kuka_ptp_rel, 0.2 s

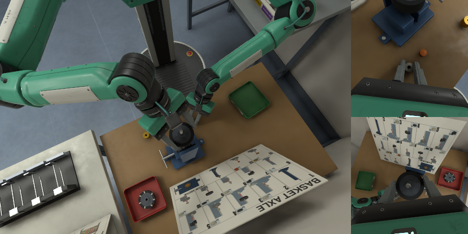R joints 80 38 -71 106 -114 78 36, 658 -103 328, 47 26 -84, 51 -86 1, 65. L joints 58 27 -92 101 -142 52 37, 551 -25 17, 36 -41 -84, -76 -65 0, 20. Torso joints 626. Base. Camera 757 -125 812, -30 4 -95, 34 94 -7

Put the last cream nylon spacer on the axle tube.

R: PTP_REL {A1 -0.07, A2 0.13, A3 -0.01, A4 0.13, A5 -0.23, A6 -0.22, A7 0.01}
R: GRIP(78.8)
L: PTP_REL {A1 2.27, A2 0.53, A3 0.30, A4 2.46, A5 1.87, A6 2.00, A7 0.63}
L: GRIP(10.4)
